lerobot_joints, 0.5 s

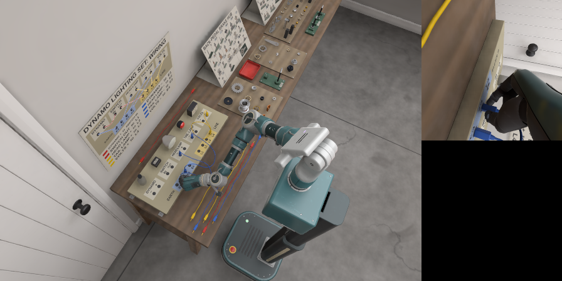R joints 53 25 -108 95 -27 -57 39, 524 31 16, 78 -28 -56, 36 93 2, 0, tips 11 37 124, 16 59 126, 6 45 63, -10 43 56, -22 42 51. Torso joints 878. Base. Camera 161 444 1482, 21 -41 -89, -87 -49 2
{"j1.pos": 52.5, "j2.pos": 25.2, "j3.pos": -108.3, "j4.pos": 95.2, "j5.pos": -26.6, "j6.pos": -56.9, "j7.pos": 39.1, "grip.pos": 0, "thumb_x.pos": 10.7, "thumb_y.pos": 37.0, "thumb_z.pos": 123.6, "index_x.pos": 15.7, "index_y.pos": 58.8, "index_z.pos": 126.0, "middle_x.pos": 6.3, "middle_y.pos": 44.9, "middle_z.pos": 62.7, "ring_x.pos": -9.9, "ring_y.pos": 43.3, "ring_z.pos": 56.0, "little_x.pos": -22.2, "little_y.pos": 41.9, "little_z.pos": 50.7, "t1.pos": 877.6, "forward.pos": 0.0, "left.pos": 0.0, "turn_left.pos": 0.0}

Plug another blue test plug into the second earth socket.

{"j1.pos": 51.5, "j2.pos": 26.7, "j3.pos": -104.1, "j4.pos": 101.8, "j5.pos": -20.9, "j6.pos": -60.4, "j7.pos": 41.1, "grip.pos": 11, "thumb_x.pos": 11.9, "thumb_y.pos": 28.7, "thumb_z.pos": 123.6, "index_x.pos": 14.6, "index_y.pos": 66.7, "index_z.pos": 125.3, "middle_x.pos": 6.3, "middle_y.pos": 44.9, "middle_z.pos": 64.7, "ring_x.pos": -9.9, "ring_y.pos": 42.8, "ring_z.pos": 58.0, "little_x.pos": -22.2, "little_y.pos": 40.9, "little_z.pos": 51.7, "t1.pos": 877.7, "forward.pos": 0.0, "left.pos": 0.0, "turn_left.pos": 0.0}
